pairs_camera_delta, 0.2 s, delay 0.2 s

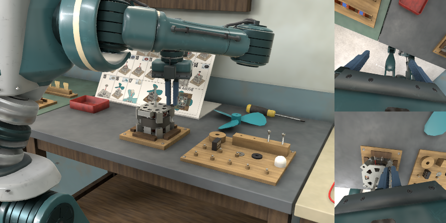R 14 -31 1120, 0 95 32, 98 6 -18, 8. L -418 -189 1142, -1 95 32, 93 12 -33, 110. Base. Camera 435, 1 -95 -32

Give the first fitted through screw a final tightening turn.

R: position x=+0 y=+0 z=+1 rotation rx=-0.2 ry=+48.6 rz=+16.3 grip=-8 | L: position x=+0 y=+0 z=+0
